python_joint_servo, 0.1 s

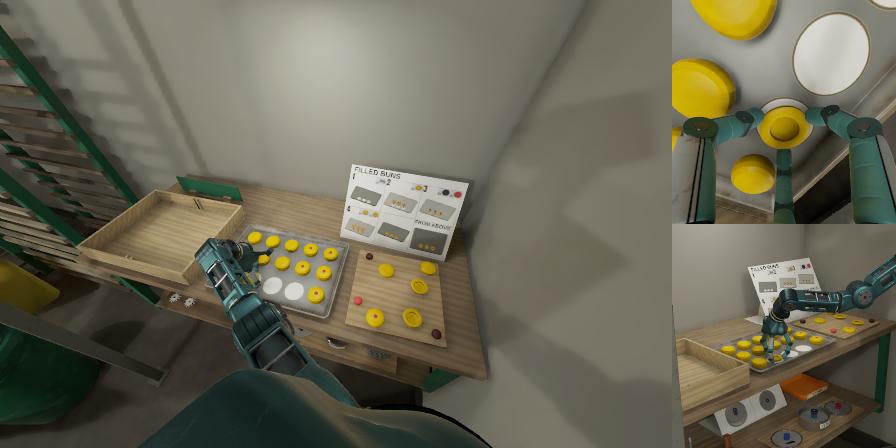R joints -89 48 48 -34 -74 -121, 151 581 818, 0 0 -100, -84 -54 0, 51, tips 0 -33 152, 30 17 152, -30 17 152. Torso joints 620. Base. Head 47 45. Camera 85 60 1518, 48 52 -71, 74 -68 0
arm.servo_j([-1.551, 0.843, 0.840, -0.590, -1.297, -2.108])
arm.gripper.move(0.051)
arm.move_thumb(0.000, -0.033, 0.152)
arm.move_index(0.030, 0.017, 0.152)
arm.move_middle(-0.030, 0.017, 0.152)
torso.move(0.620)
base.move(0.000, 0.000, 0.000)
head.move(0.828, 0.787)

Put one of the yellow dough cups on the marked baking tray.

arm.servo_j([-1.551, 0.842, 0.840, -0.590, -1.295, -2.107])
arm.gripper.move(0.056)
arm.move_thumb(0.000, -0.035, 0.152)
arm.move_index(0.033, 0.018, 0.152)
arm.move_middle(-0.032, 0.018, 0.152)
